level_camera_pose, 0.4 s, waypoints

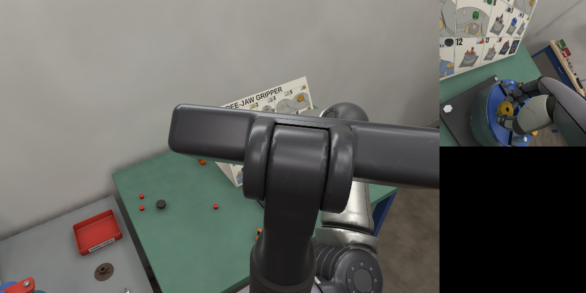R 133 746 737, 2 100 -2, 76 -1 65, 18, tips 13 23 104, 20 55 105, 4 54 105, -8 36 47. Base. Camera 1721, -3 64 77, 100 5 0
R533686434502600498576499565018t500500500i500500500m500500500r500500500 B500500500

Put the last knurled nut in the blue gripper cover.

R533688434502600498576499565003t501517495i499493498m500490496r500499501
